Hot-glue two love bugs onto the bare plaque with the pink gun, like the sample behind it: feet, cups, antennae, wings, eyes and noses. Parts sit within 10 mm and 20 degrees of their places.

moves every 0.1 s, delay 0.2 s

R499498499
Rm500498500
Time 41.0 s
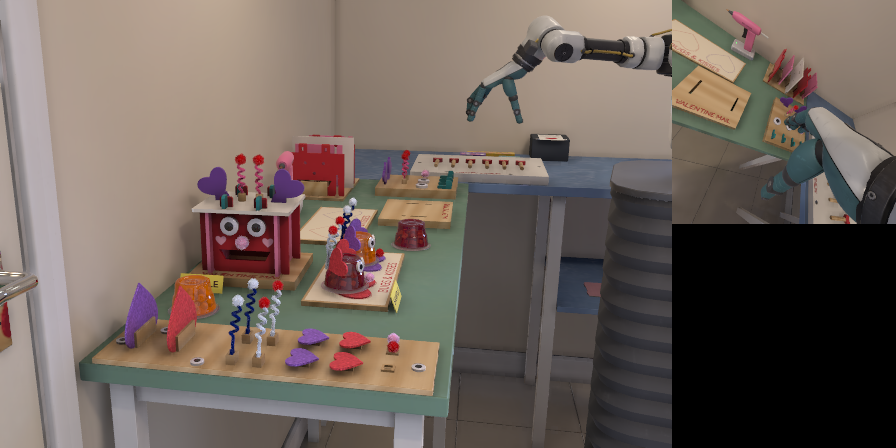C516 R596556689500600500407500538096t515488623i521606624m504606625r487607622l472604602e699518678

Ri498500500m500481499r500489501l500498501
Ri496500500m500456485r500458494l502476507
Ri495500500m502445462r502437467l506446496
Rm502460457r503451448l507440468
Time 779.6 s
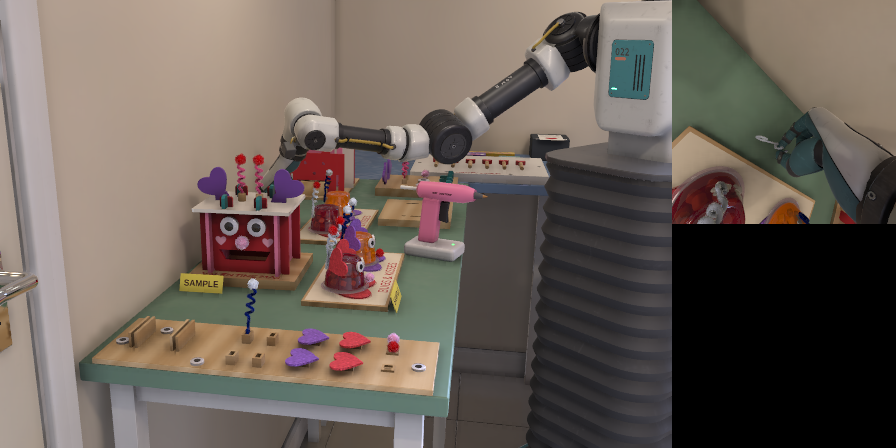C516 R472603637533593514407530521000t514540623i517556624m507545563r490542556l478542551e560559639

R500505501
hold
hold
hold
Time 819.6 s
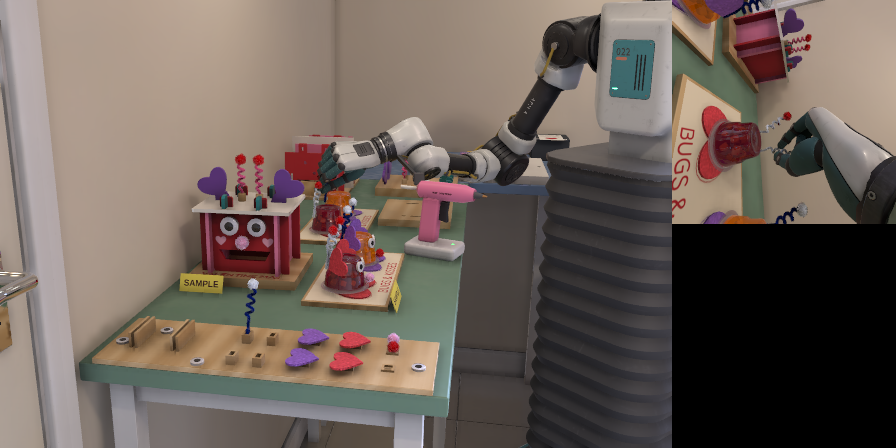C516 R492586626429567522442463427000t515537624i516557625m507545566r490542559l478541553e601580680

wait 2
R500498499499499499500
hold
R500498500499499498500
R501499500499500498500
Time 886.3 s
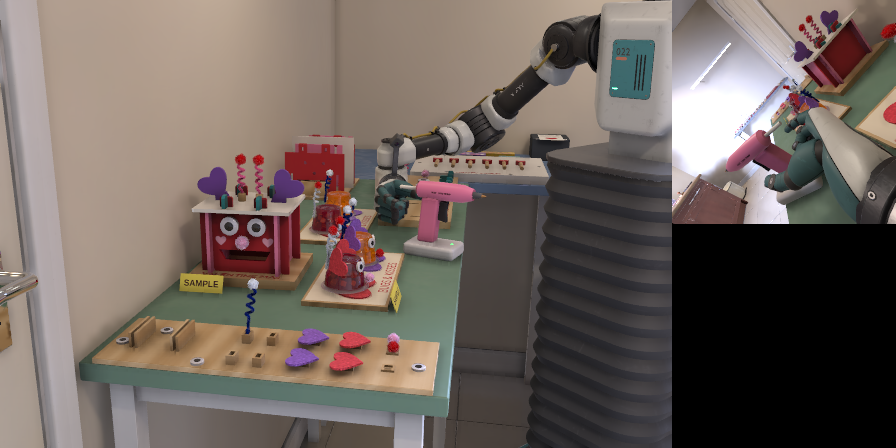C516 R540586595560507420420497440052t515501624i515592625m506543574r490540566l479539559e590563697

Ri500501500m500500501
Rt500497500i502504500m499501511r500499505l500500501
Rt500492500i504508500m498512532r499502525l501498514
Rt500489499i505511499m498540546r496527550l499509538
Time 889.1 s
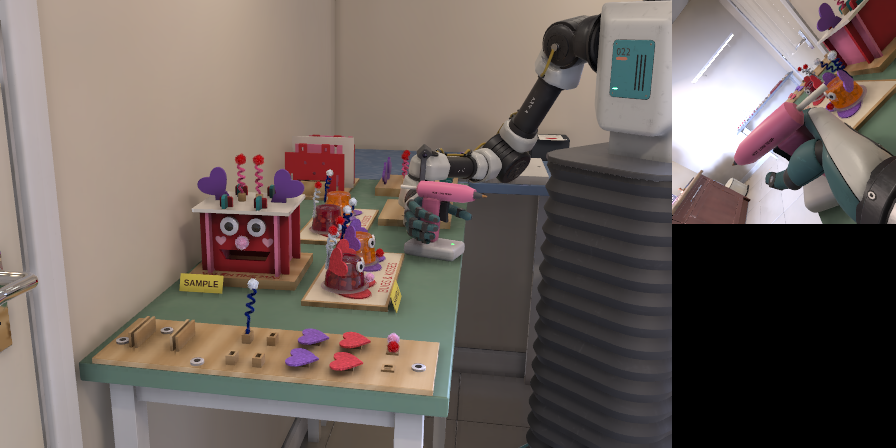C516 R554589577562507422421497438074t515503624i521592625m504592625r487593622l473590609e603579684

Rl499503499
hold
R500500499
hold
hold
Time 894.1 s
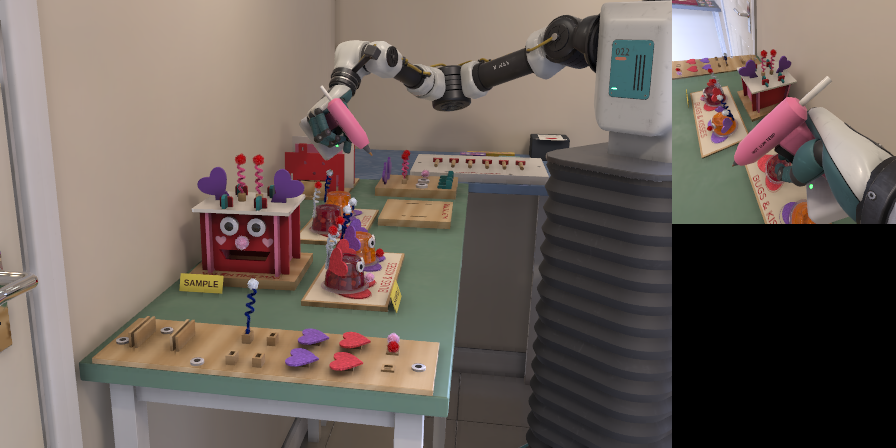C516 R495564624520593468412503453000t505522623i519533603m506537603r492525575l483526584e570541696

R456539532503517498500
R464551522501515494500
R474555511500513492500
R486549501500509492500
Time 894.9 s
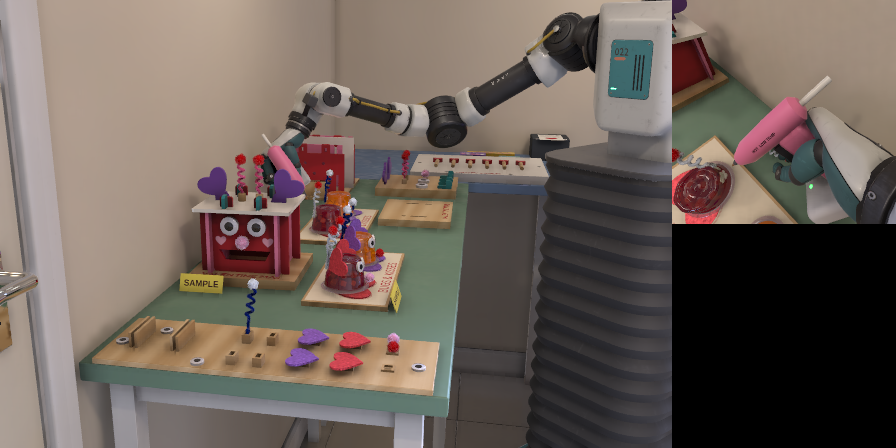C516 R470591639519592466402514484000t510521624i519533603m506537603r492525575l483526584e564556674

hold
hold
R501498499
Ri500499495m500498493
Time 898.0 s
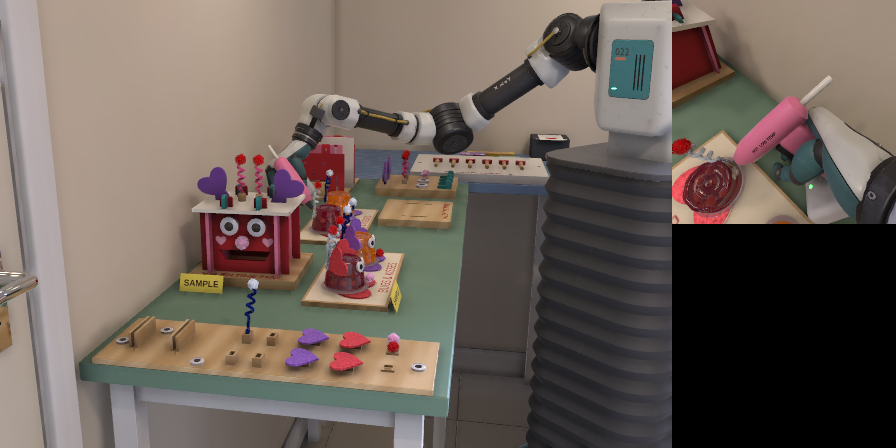C516 R474596636517592466402512484000t510521624i519532594m505534595r492525574l483526584e568560675

Rt500502500m500496493
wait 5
Ri500499493m500497490
Rm500496489
hold
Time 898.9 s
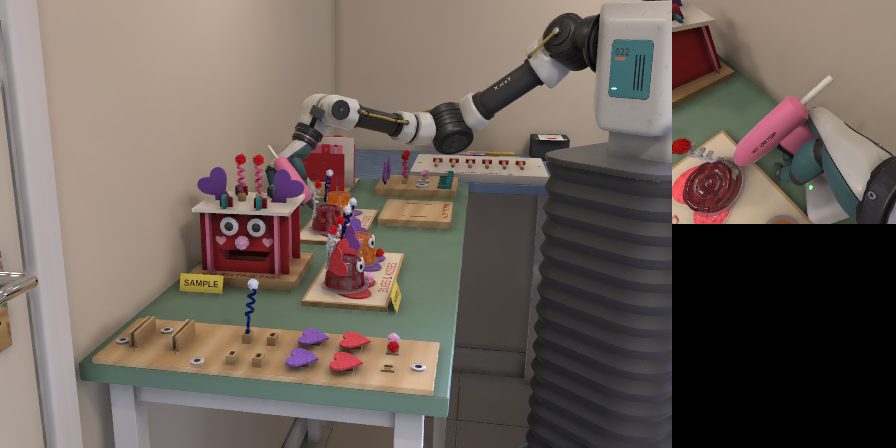C516 R474596636517592466402512484000t510521624i519532590m505533591r492525574l484526584e568560675

hold
Ri500499497
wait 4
R502495502
R503492504
R504491505
R503493503
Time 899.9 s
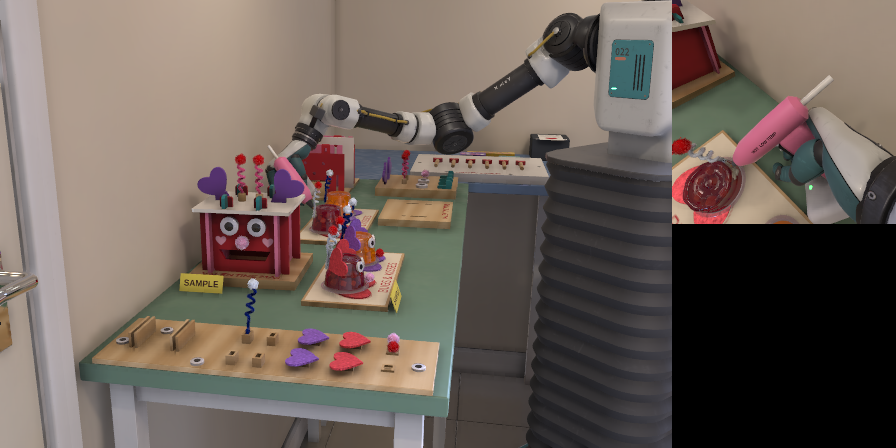C516 R474595636517592466402513484000t510521624i519532589m505532589r492525574l484526584e568560676

R502497501
R501502500
R501505500
R501507501
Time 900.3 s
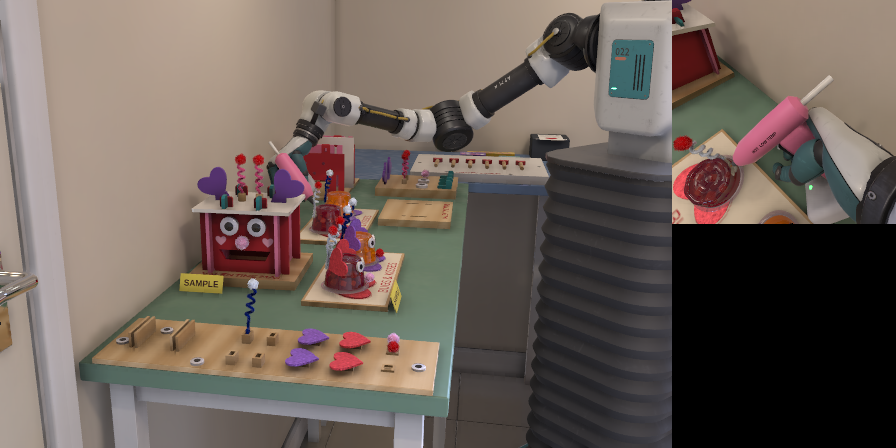C516 R475594637517592466402512484000t510521624i519532589m505532589r492525574l484526584e568559678

R501504501
hold
R501498500
hold
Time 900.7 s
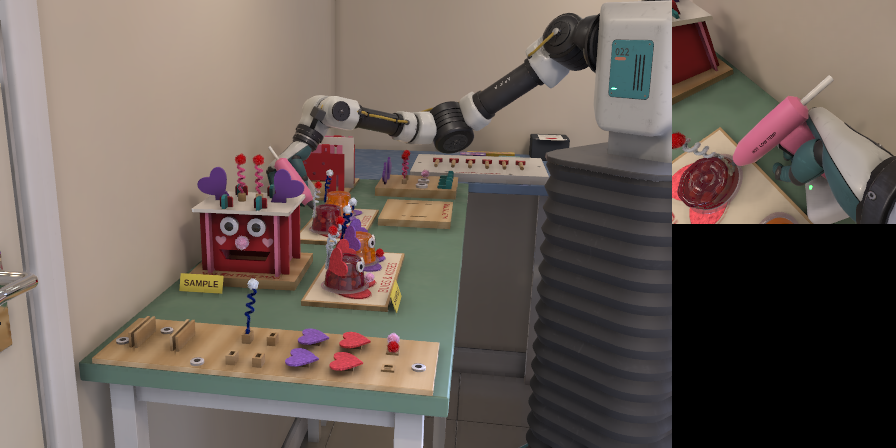C516 R474597637517592466402513484000t510521624i519532589m505532589r492525574l484526584e568560677

hold
Ri500501505m500503508
Ri500501506m500506511
Ri500501506m500508512
Ri500501505m500506509
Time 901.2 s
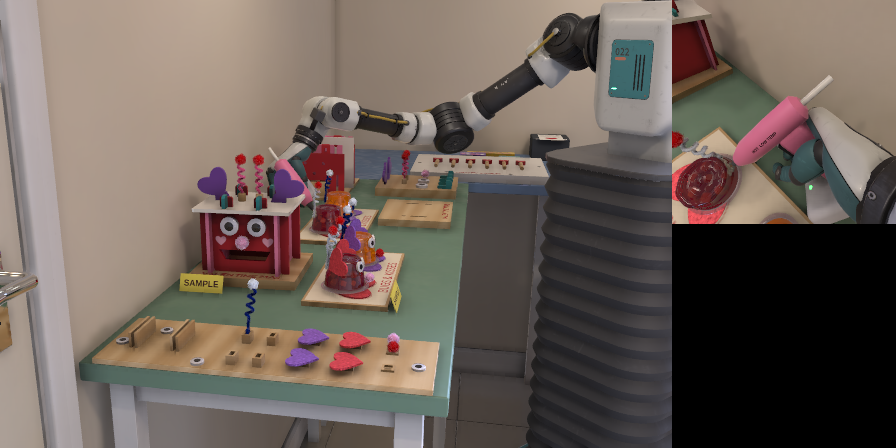C516 R474597637517592466402513484000t510521624i519533593m505534594r492525574l484526584e568560677

Rt500501500i501500504m500499504
Ri501499504m500496501
Ri500500502m500496498
hold
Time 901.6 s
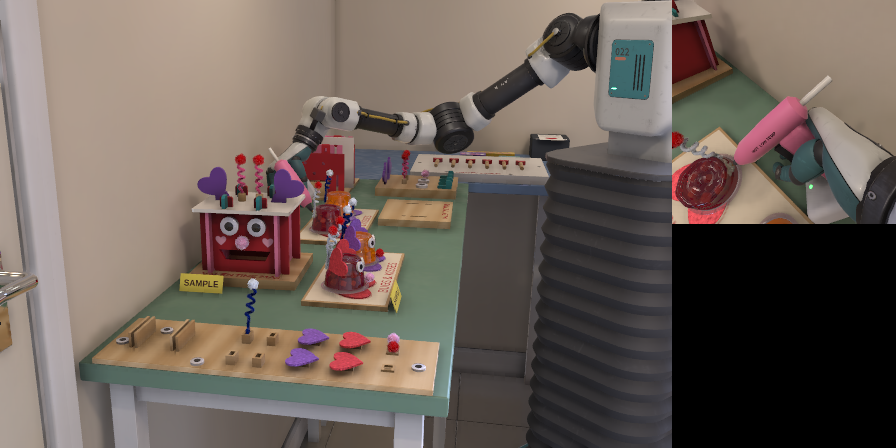C516 R474597637517592466402512484000t510521624i520534600m505539605r492525575l483526584e568560677

hold
Rt498501500i500500499
hold
hold
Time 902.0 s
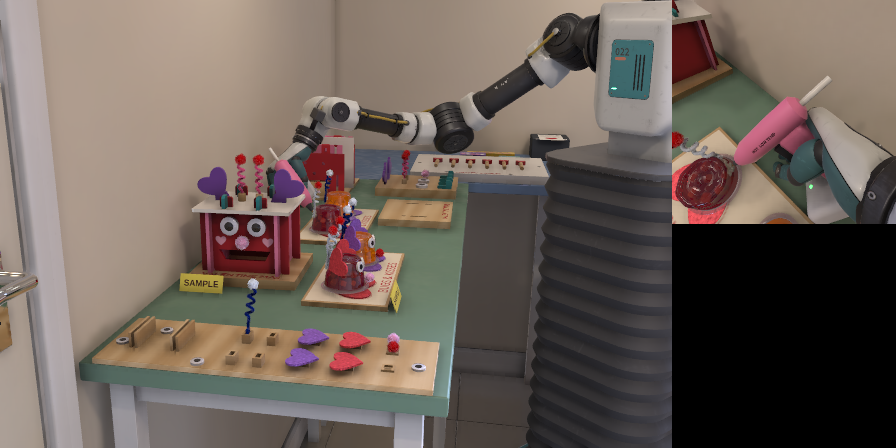C516 R474597637517592466402512484000t510522624i520534602m505536603r492525575l483526584e568560677

R493490504
R488479507
R499452502498501501500t500501499
R519428493497502500500
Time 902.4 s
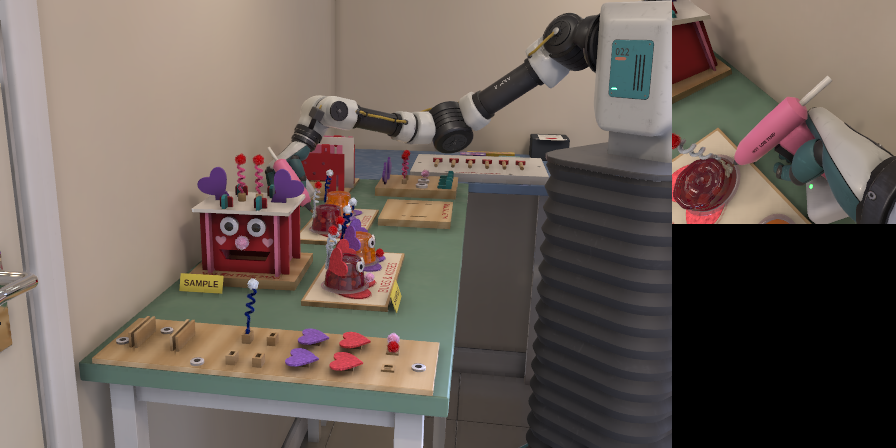C516 R472595639517592466402512484000t509522624i520534601m505536603r492526575l483526584e566558675

R544418478494499500500
R561426462491493499500
R576450442484486496500
R584478426477481493500
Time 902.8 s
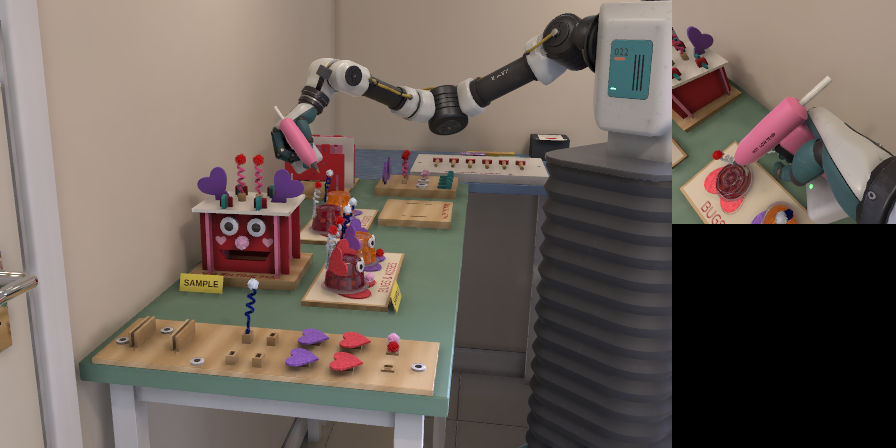C516 R480571634516591461402511484000t509522623i520534601m505536603r492526575l483526584e567550686

R586504421472479490500
R580519428469481489500
R573526437467484488500
R567531445466488487500
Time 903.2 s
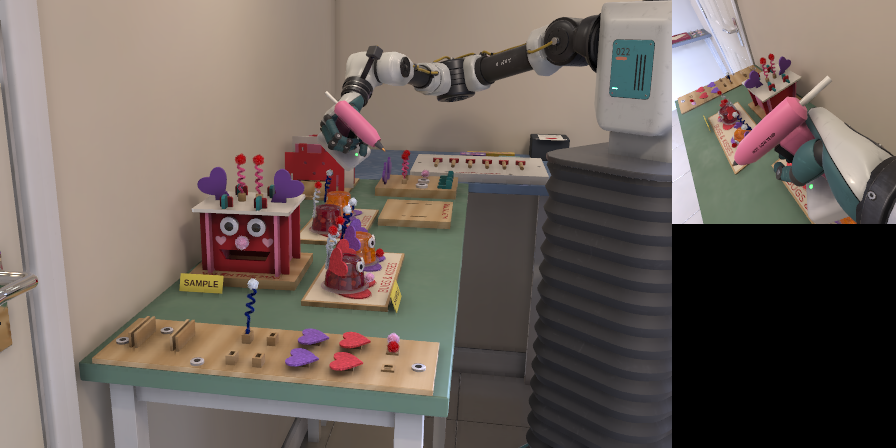C516 R512564607535574443410510458000t509522623i520534601m505536603r492526575l483526584e573534703

R564534451465491487500
R560537455466494488500
R554540458469498490500
R547541461473500492500
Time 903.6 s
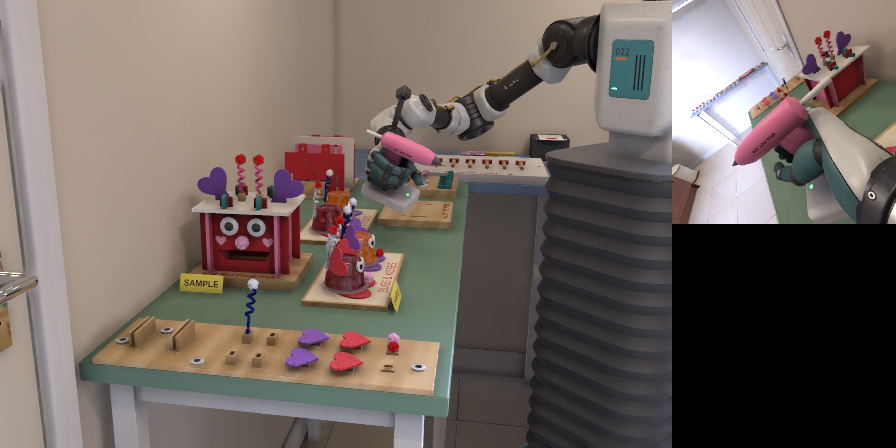C516 R537575587554537425419502442000t509522623i520534601m505536603r492526575l483526584e583556698

R531533473483501496500
R515523487492501498500
R503511498
R500505501
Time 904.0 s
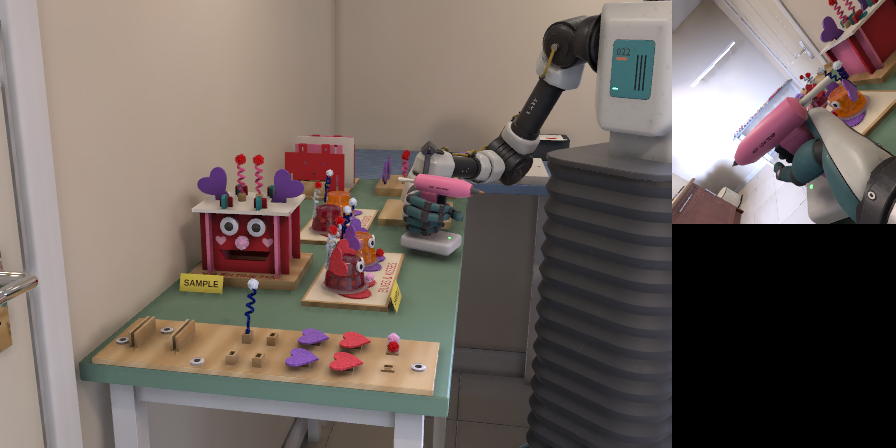C516 R553589574557507418418491443000t509522623i520534601m505536603r492525575l483526584e605581681

hold
hold
Rr500500497l504499497
Rr500500499l501500499
Rt500499500i500501500m500501500r500501500l499500500
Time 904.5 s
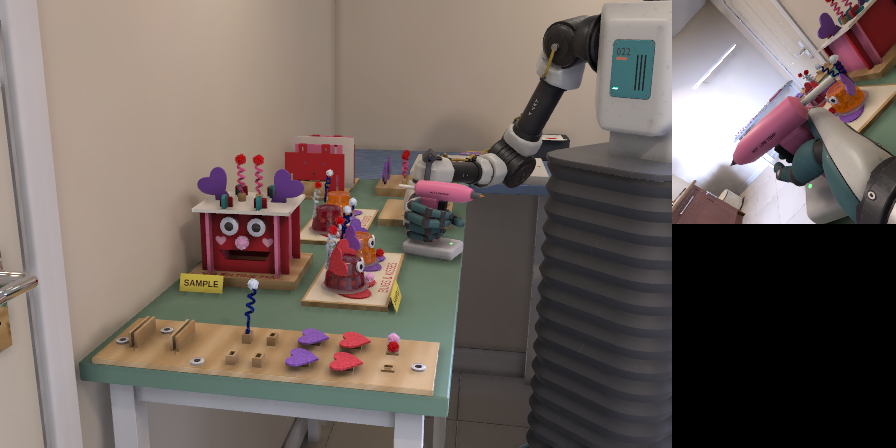C516 R553590574557506418418491443000t509522623i520534601m505536603r492526575l483526584e605582680

R501500499t500497500i500503501m500503501r499502501l499502501
Rt500495501i500504503m500505502r499503501l498503502
Rt502480501i501524518m499532516r497525529l493530520
R499499500t501472500i502535521m499540519r495562543l491562523
R490496514t505476499i501537516m499539515r497558535l493559515
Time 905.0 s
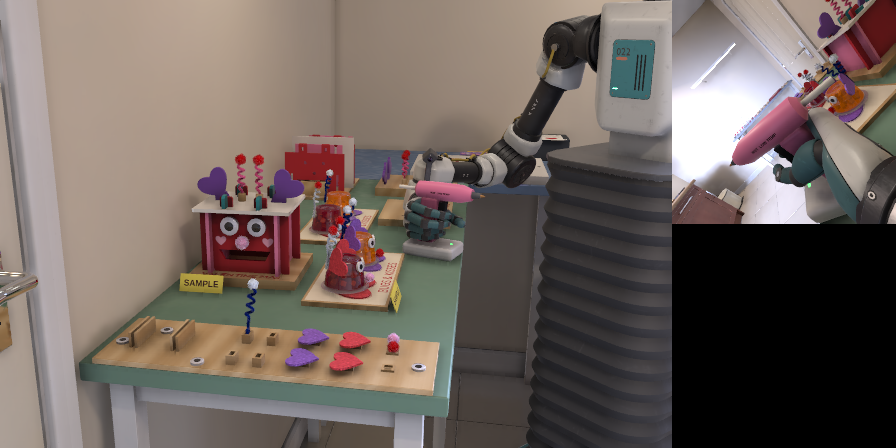C516 R553590574557507418418491443015t509514624i520542608m505546609r490531585l479534593e605582680

R479493532t504493500i500529507m500523506r499538513l498530502
R470490545t503505501i500521503m500514503r500512502l501510497
R469489546t501509501i500513501m500508501r500505501
R478491532t501506500i500507500l500504499
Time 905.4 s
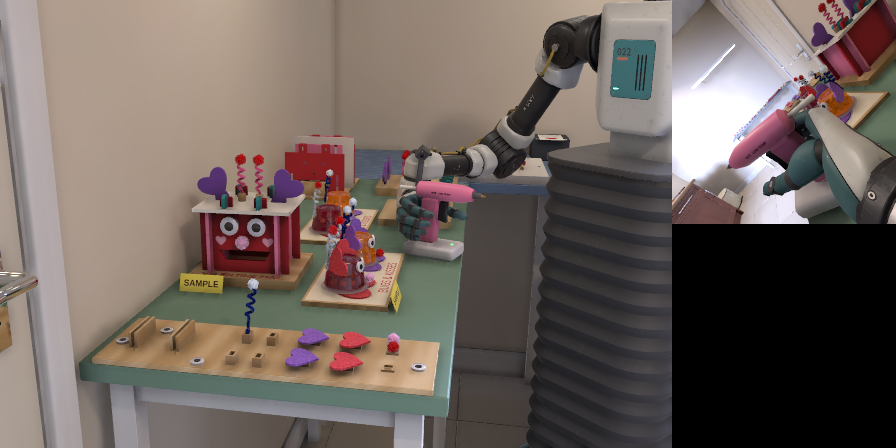C516 R548589582557508418418491443075t514494624i521582625m504585624r487588621l472589609e601577686

Rm500502500r500502500l500501500
R500497500m500501500l500501500
Rr500501500
hold
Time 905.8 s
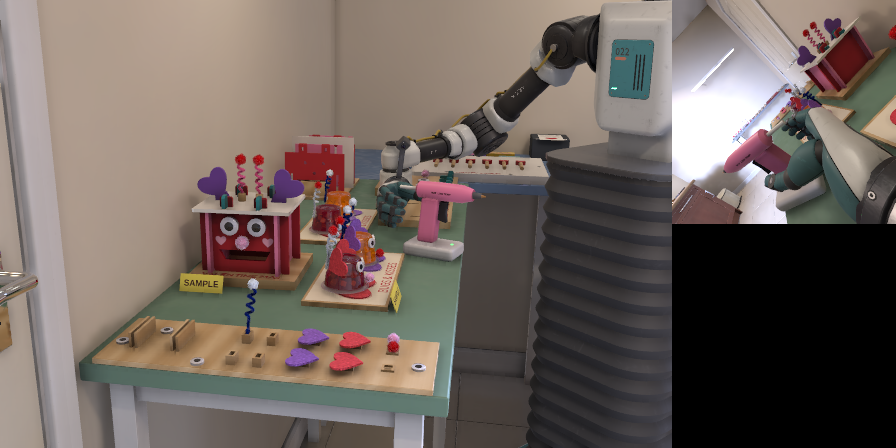C516 R540587593557507418418491443075t515501624i521591625m504592625r487592621l472593608e591565696

Ri499501500
Rt500497500i498504500m500488497r500495500
Rt500492500i496509500m500465483r500473493l502484503
Rt500489499i495511499m501457465r502452471l505457494
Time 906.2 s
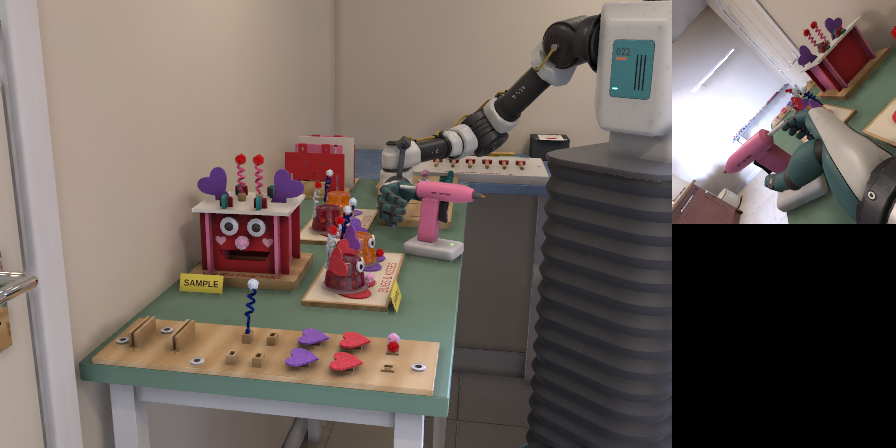C516 R540586592557507418418491443076t515501624i521592625m504591625r487592621l472594608e591565695

R501499499t500490498i496509498m502470459r503458453l507447468
Rt500494499m502487469r502478456l504466452
Rm501496485r501495475l501491462
Rm500498494l499502483
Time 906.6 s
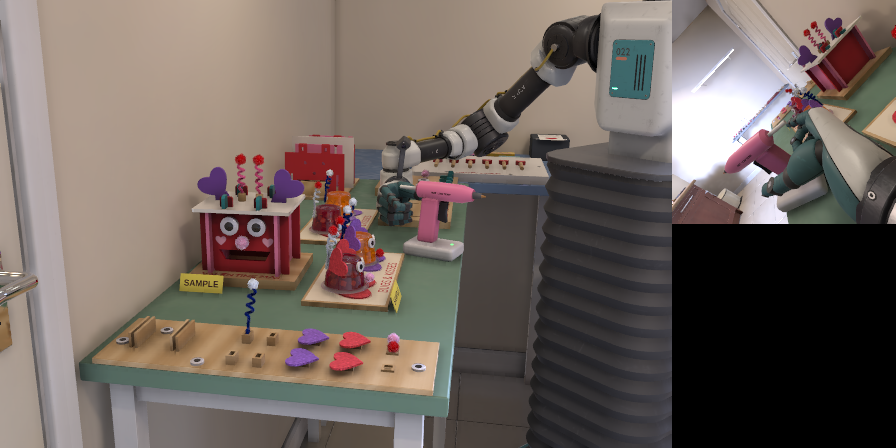C516 R540586592557507418418491443072t515488623i515605624m506545581r490540576l479537578e592565695

Rr500500497l500501496
R488492506506500503500t500510502i500490502l501500498
R463478519518501508500t500516502i500488502
R438465532529503514500t500515501i500487501
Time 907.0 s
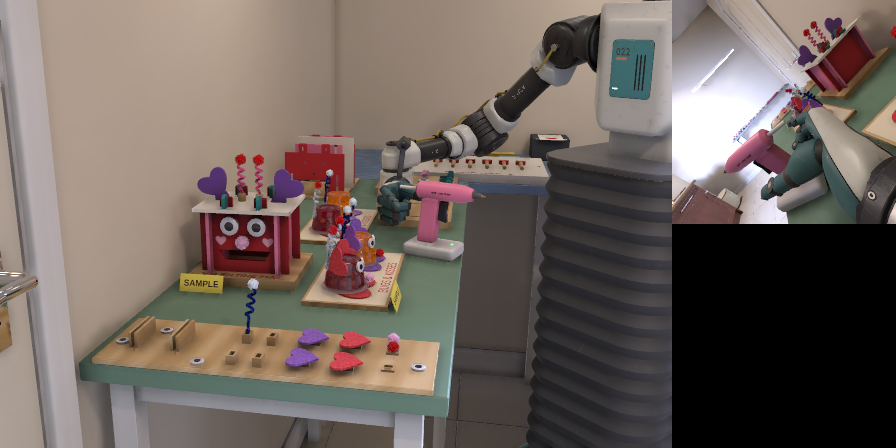C516 R540586592557507418418491443071t515488623i515605624m506543575r490540567l478539561e592565695

R426459541534506518500t500510500i500489500
R425460544535510522500t500509500i500490500
R425467546534513523500t500511500i500489500
R424487550530518520500t500510500i500489500
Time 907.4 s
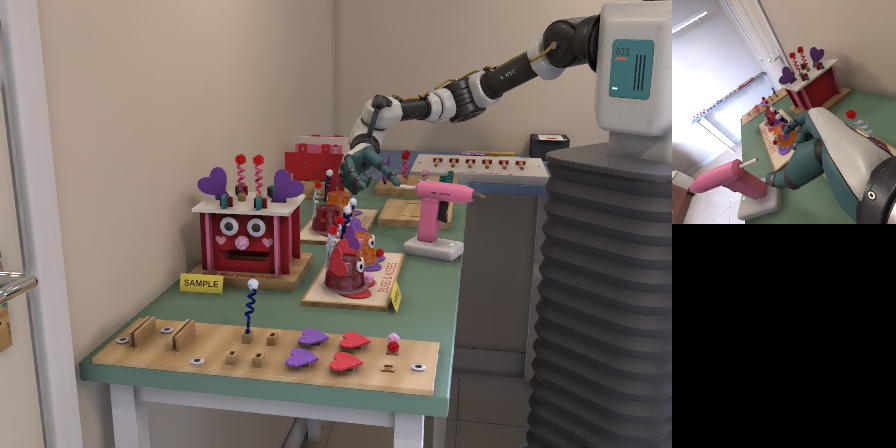C516 R517576605548546425417496445045t515506625i515588626m506543575r490540566l479539560e579546702

R425512553524523516500t500508500i500489500
R432542553518525509500t500508500i500488500
R440563550514526503500t500509500i500494500
R454575540510524497500t500509499i499493499
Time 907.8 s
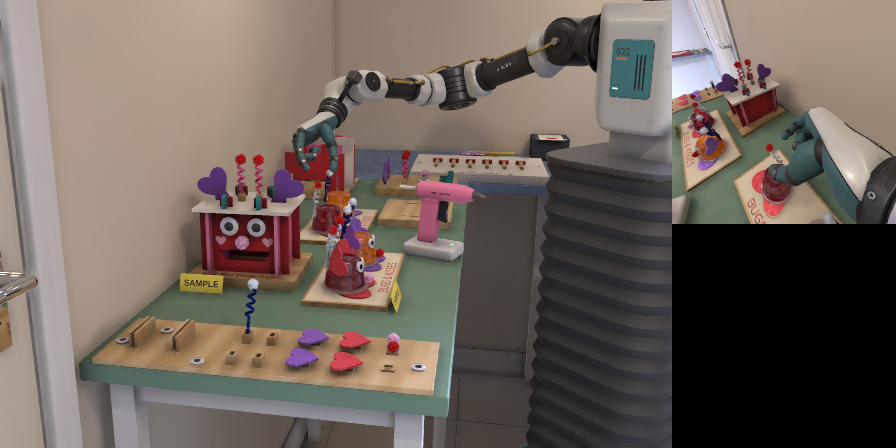C516 R487575625516579441407492464026t515517625i515574626m506543575r490540566l479539560e574539702

R467573529507521495500t501510498i501488497m500500499r500501499l500500499
R483555512504513495500t500503500i500497500r500501500
R495533499t501509498i501491498r500500499l500500499
R502514494t500498501i500503501m500501501r500500501l501500500
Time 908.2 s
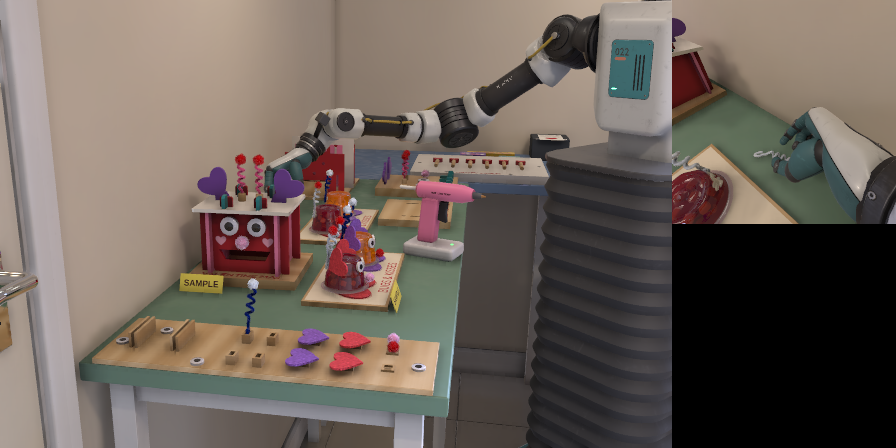C516 R469601640502586448400498492009t515529624i516562624m506543574r490540566l479539560e573558685

Ri499503501
Rt499496501
R502500499
Rt499498500
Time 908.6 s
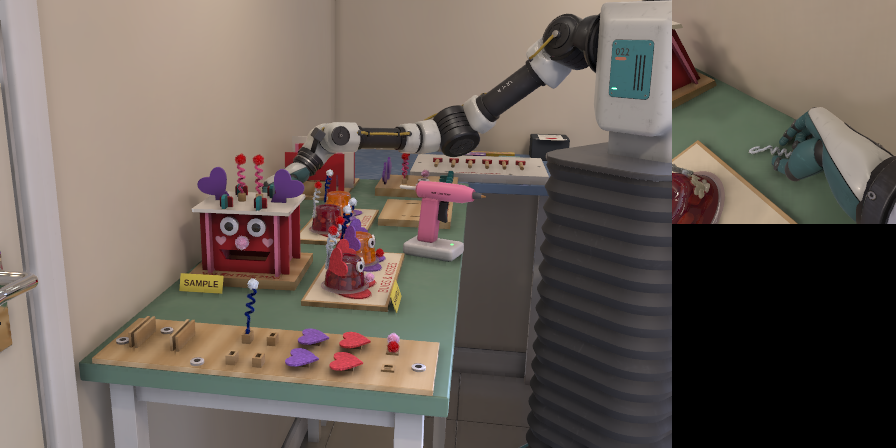C516 R468607639502586449400499494011t516529624i515565626m506544575r490540566l479539559e572562679

Rt499505500i500494500
hold
Ri501493500
Rt499505500
Rt499505499i501495499m500500499r500500499
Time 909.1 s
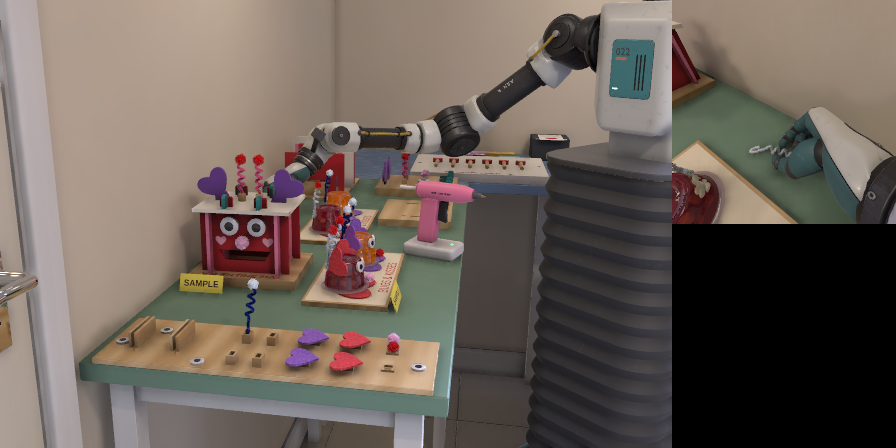C516 R469606639502586449400499494005t516532625i515560626m506544575r490540567l479539559e572562679

Rt500512496i502488496m500500497r500500497l500500498
Rt501516494i503484493
Rt500514496i502486495m500500497r500500497l500500497
Rt500513496m500500497r500500497
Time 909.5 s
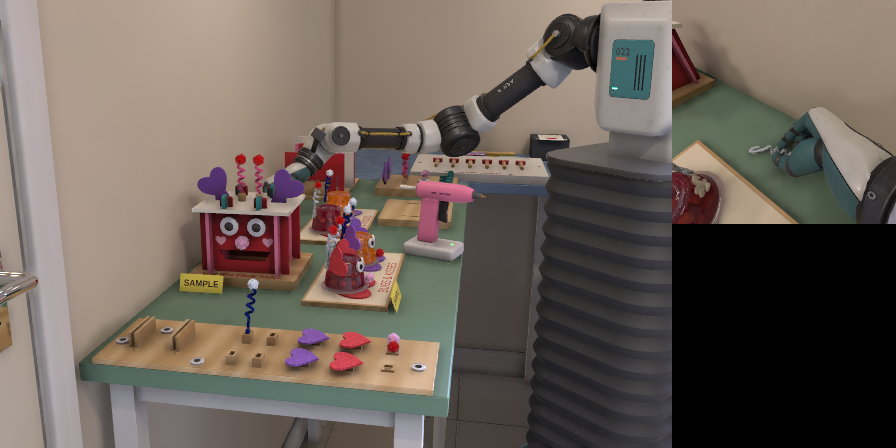C516 R469607639502586449400499494000t516535624i516556625m506544573r490540565l479539558e572562679

Rt500516495i502485494m500500497r500500497l501501498
R501493499t500514495i502486494m500500497r500500497l501501498
R501481499t500512496i502489496m500500497r500500497l500501498
R501476499t500508497i501492497m500500497l500500498
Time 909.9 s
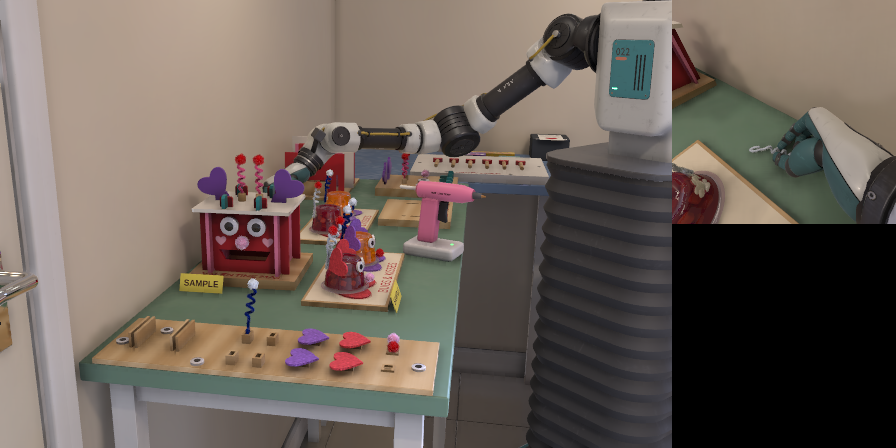C516 R469607639503586449400499494000t516535624i516555625m506544569r490540561l479540555e572562679

R502483499t500504499i501496499m500500497r500501498l500500498
Rt499503499i500497499l500501499
Rm500499500r500501500
Rm500500502r500501501l500500501
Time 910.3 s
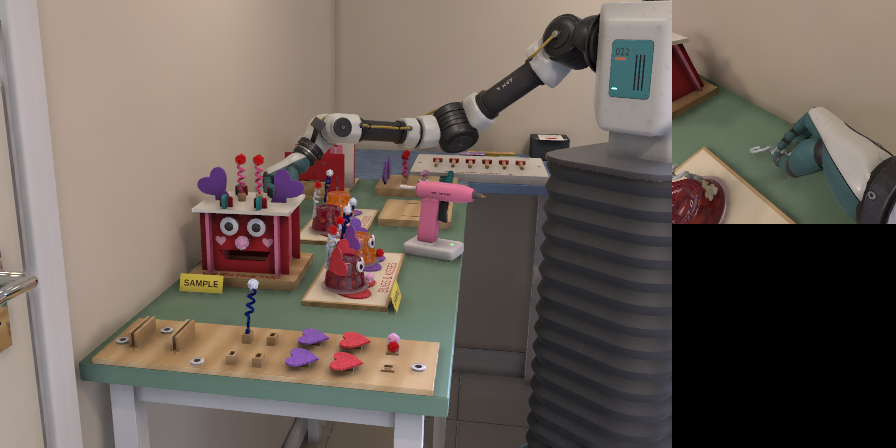C516 R469601639502586449400499494000t516535624i516556625m506544565r490541558l479541553e572560681

R501496499502500502500t500504499m500500502r500500502l500499502
R500484495512497512500
R502471489523494523500
R508464485531491533500
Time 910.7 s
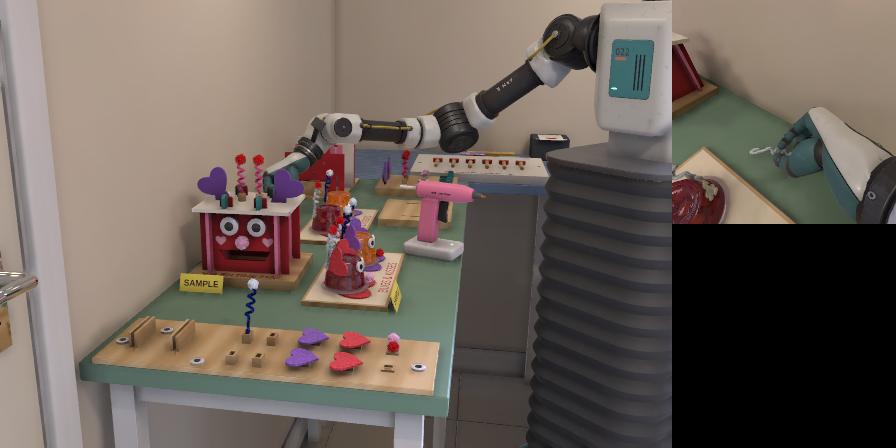C516 R468600639501587451400498494000t515535624i516556625m506544567r490541560l478540554e572561681

R515466485532490538500t501505499i501496499
R522474485531488539500t501506498i501495498r500501499
R529483486529487537500t501507498i501494498m500500499l501501499
R534492486527487534500i501493498m500500498r499501498l500501498
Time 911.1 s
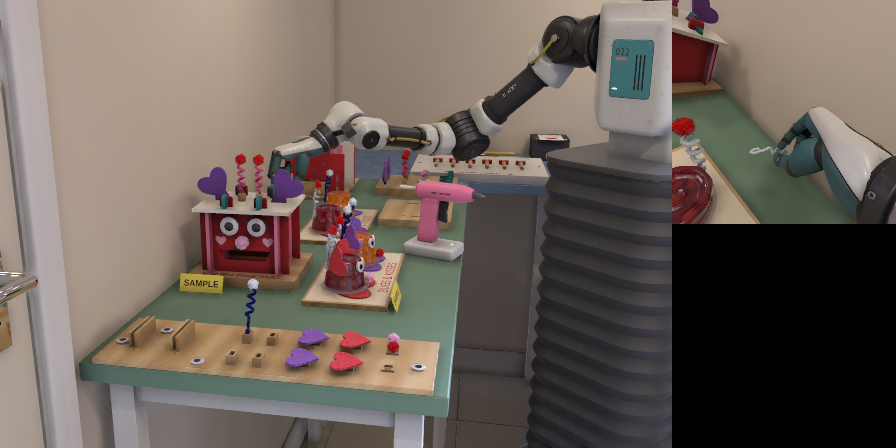C516 R470589635465592484411462475000t515535624i516556625m506544567r490541560l478540555e579565683

R537498486525487529500t500509497i501490496m500500497r499501498
R536503486524488524500t501510497i502489496r500501498l500501498
R534505487522489521500i502491497m500501498r500501498
R528505487519491519500
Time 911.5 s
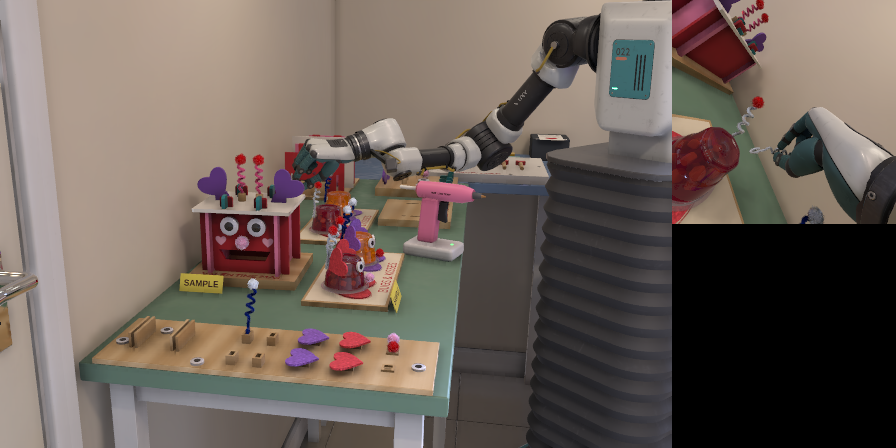C516 R481585631431572504438444446000t515535624i516555625m506544565r490542558l478541553e592572687

R522505488515493517500m500500499l500500499
R516503489510496511500
R513502491505498505500t500508498i500493498m500500499r500500499
R509498492t500506498i500495498
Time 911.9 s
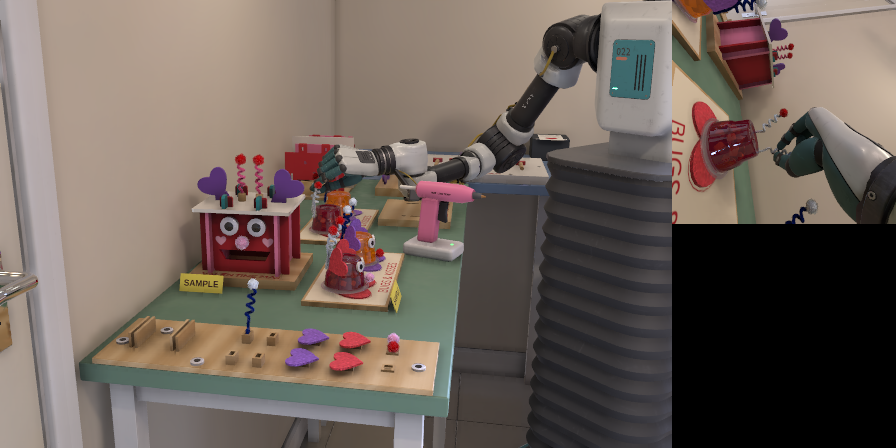C516 R491586627415551511458446427000t516536624i517555625m506545564r490543556l478542551e601574690

R507499495t500503499i500497499m500500501r500499501l501499501
Rt501503499m500499503r500499503l501499502
R502498498m500499504l501499503
Rr500499502
